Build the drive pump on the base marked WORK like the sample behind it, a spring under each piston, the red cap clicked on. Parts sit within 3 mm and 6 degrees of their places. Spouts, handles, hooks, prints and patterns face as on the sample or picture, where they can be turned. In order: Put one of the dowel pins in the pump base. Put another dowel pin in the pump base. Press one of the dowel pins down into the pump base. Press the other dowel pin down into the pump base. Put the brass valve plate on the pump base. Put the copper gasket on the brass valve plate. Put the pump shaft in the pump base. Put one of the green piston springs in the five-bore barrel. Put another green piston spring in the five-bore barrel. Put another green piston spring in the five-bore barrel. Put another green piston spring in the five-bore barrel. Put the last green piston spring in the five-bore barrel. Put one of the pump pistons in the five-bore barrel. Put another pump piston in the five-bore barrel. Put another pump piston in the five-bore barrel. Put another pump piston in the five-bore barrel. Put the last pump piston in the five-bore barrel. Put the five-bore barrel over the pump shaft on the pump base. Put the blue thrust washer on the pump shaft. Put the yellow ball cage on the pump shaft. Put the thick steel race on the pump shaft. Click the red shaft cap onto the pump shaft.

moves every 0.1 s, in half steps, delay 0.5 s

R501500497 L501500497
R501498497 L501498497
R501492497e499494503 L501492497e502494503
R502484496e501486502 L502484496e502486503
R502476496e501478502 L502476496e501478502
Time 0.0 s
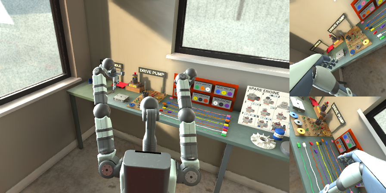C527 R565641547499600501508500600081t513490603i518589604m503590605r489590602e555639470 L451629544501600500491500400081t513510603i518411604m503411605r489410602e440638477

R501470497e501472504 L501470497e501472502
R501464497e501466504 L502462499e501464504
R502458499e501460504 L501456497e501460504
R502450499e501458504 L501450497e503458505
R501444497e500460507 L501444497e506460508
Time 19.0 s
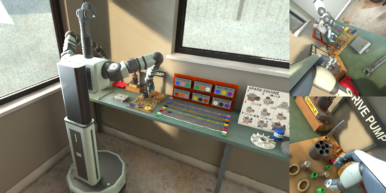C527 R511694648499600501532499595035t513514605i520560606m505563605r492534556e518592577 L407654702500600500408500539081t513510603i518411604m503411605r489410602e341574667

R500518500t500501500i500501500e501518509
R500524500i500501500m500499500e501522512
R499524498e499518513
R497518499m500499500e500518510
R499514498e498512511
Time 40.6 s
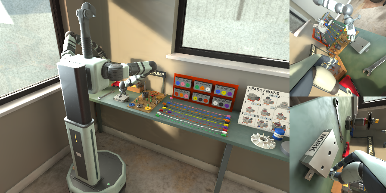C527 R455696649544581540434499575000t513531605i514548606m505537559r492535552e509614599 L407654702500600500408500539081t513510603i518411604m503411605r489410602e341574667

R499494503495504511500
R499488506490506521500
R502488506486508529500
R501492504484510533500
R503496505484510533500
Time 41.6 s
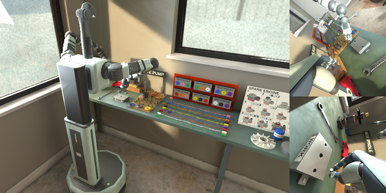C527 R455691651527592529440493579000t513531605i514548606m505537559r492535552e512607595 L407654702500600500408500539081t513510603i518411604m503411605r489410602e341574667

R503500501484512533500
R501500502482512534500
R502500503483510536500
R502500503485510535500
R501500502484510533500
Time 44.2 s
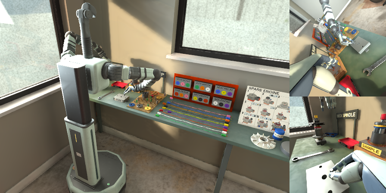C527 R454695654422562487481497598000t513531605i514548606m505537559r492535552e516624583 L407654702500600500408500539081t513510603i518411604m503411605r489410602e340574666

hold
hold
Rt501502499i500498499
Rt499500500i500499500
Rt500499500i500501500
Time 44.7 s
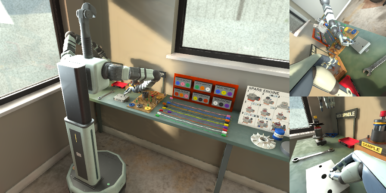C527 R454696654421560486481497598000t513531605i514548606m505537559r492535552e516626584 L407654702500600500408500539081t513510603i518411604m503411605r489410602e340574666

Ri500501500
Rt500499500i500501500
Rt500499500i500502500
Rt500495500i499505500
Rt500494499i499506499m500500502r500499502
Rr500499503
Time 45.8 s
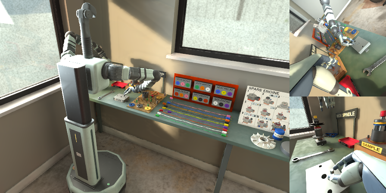C527 R454696654421560487481497598008t512525605i513554606m505537560r492534553e516626584 L407654702500600500408500539081t513510603i518411604m503411605r489410602e340574666

R495460496500506486500
R495470496501510473500
R494482495501512466500e507462495
R495488496501512463500e503468501
R495488496501512463500
R495490496501512463500
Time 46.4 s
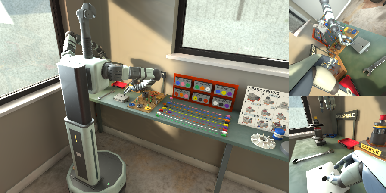C527 R454693654423562488482498598010t512524605i513555605m505537562r492534555e516624583 L407654702500600500408500539081t513510603i518411604m503411605r489410602e340574666

R495492496498512462500
R493490497498512462500
R492490498501512463500
R493492497501512463500
R493492497501512463500
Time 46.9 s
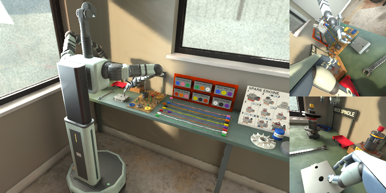C527 R453689654444583496494501600010t512524605i513555605m505537562r492534555e518614582 L407654702500600500408500539081t513510603i518411604m503411605r489410602e341574667

R494490499501512463500
R492486498501512466500
R492482498500510468500
R492482498501508477500
hold
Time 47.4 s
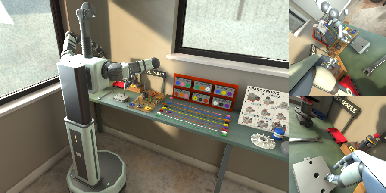C527 R452688654473596500505502600010t512524605i513555605m505537562r492534555e513605592 L407654702500600500408500539081t513510603i518411604m503411605r489410602e341574667

hold
hold
hold
hold
R499498498499500498500
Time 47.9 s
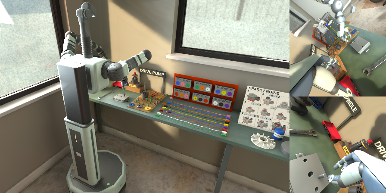C527 R451685654498600502514499599010t512524605i513555605m505537562r492534555e498595609 L406654702500600500408500539081t513510603i518411604m503411605r489410602e341574667

Rt500497500i500505501m500500504e502506499
R501498497t500486502i500516502m499502518
Rt500475501i502526501m499520536
Rt500471498i505526498m500546537
Rt501479496i505518496m501545523
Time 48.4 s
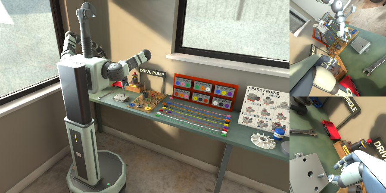C527 R451685654499600501515499599010t512524605i513555605m505537562r492534555e497595609 L407654702500600500408500539081t513510603i518411604m503411605r489410602e341574667

Ri505509497m501533506
Rm501515500
hold
Rm500503500
hold
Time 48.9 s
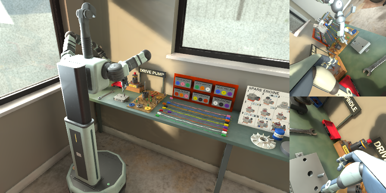C527 R451685654499600501515499599065t512497605i516582606m504566604r492534555e497596609 L407654702500600500408500539081t513510603i518411604m503411605r489410602e340574666

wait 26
R501504497t499509502i500498500m500498500
R501510497t499512502i500495500m500494500
R501518497t500514501i500492500m500491500
R501522497t500513500i500493499m500489500
R501514497t500511500m500489500
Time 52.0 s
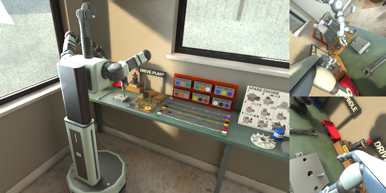C527 R451685654499600501515499599081t513490603i520587605m505590605r492534555e497596609 L407654702500600500408500539081t513510603i518411604m503411605r489410602e341574666

R501506497t500510500i500495499m500489500
Rt500510500i500493500m500489500
Rt500511500i500490500m500489500
Rt500510500i500489500m500489500
Rt500503500i500489500m500489500
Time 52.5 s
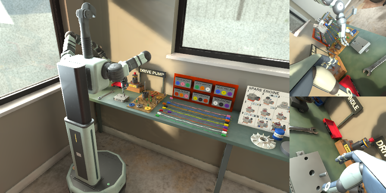C527 R451688654499600501515499599061t513505605i519577606m505580605r492534555e498598610 L407654702500600500408500539081t513510603i518411604m503411605r489410602e341574666

Rt500503500i500492500m500495500
Rt500502500i500495500m500495500
Ri500499500m500499500
R501502497t500500499i500499500
R499514498t500501500i500498500m500499500
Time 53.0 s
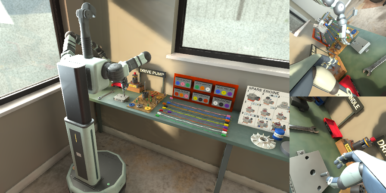C527 R451689654499600501515499599031t512520605i519565606m505563605r492534555e498599610 L407654702500600500408500539081t513510603i518411604m503411605r489410602e340574667

R499524498t500503499i500497499m500498499r500500499
R499526498t500499500i500499500m500499500r500500501
R501522497t500499500i500499500
R501516497t500499500r500500501
R499512496
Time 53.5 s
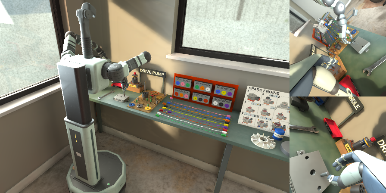C527 R451690654499600501515499599021t513523604i519557606m505556605r492534555e498599610 L407654702500600500408500539081t513510603i518411604m503411605r489410602e340574667

hold
hold
hold
Rt500502501i500497500m500497500
Rt500504501i500495500m500495500
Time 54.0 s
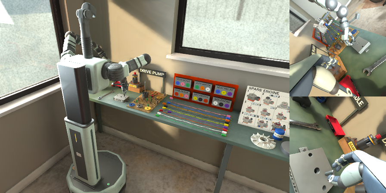C527 R451696654499600501515499599019t512523604i519555605m505555605r492534556e497603611 L407654702500600500408500539081t513510603i518411604m503411605r489410602e341574666

Rt500504500i500495500m500495500
Rt500506500i500495500m500495500
Rt500506500i500495500m500495500
Rt500505500i500495500m500494500
Rt500506500i500494500m500494500
Rt500504499i500498499m500499499
Rt501509497i499497498m500498498r500500498
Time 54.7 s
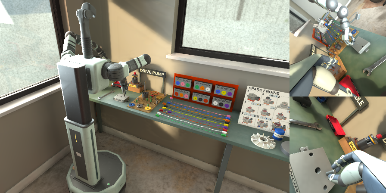C527 R451696654499600501515499599012t513527605i519550605m505551605r492534556e497604611 L407654702500600500408500539081t513510603i518411604m503411605r489410602e340574667

Rt501509496i499497497m500497497
R501494497t501508497i500499498m500497498r500500497
R503482491t501506498
R508474483r500500498
R511480470i499497499r500500498
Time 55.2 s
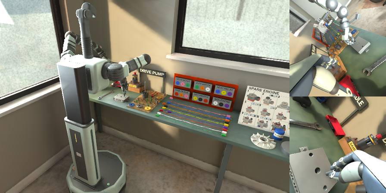C527 R451696654499600501515499599003t513531606i520546607m505546606r492534556e497604611 L407654702500600500408500539081t513510603i518411604m503411605r489410602e340574667

R514494464r500500498
R512508468r500501498e520514486
R508514480
hold
hold
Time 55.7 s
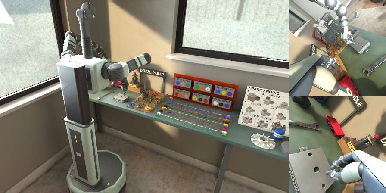C527 R452693652499600501515499599002t513532604i520546605m505547605r492534552e498602610 L407654702500600500408500539081t513510603i518411604m503411605r489410602e341574666

Rr500500499
Rt500506498i499496499
hold
hold
R499502496502500496500
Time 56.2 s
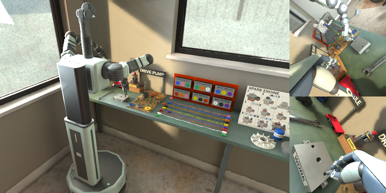C527 R454694647499600501515499599002t513532604i520546605m505547605r492535550e502603607 L407654702500600500408500539081t513510603i518411604m503411605r489410602e341574667

R498504494505500494500t500507498r500501499
R498506494505500494500
R498506497
R499508498
R501508497
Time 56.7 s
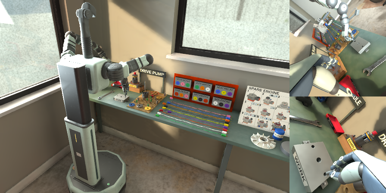C527 R454694647499600501515499599002t513532604i520546606m505547605r492535549e502603607 L407654702500600500408500539081t513510603i518411604m503411605r489410602e341574667

R502512496
R501516494
R501516494
hold
R502510496
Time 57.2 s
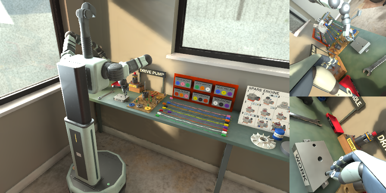C527 R454696646503600504515496599002t513532604i520546606m505547605r492536548e500605609 L407654702500600500408500539081t513510603i518411604m503411605r489410602e341574667

hold
Rt500506498
R499504496t500502500i500499500m500499500
R501498497500500500500t500499500i500501500m500501500
R499496498
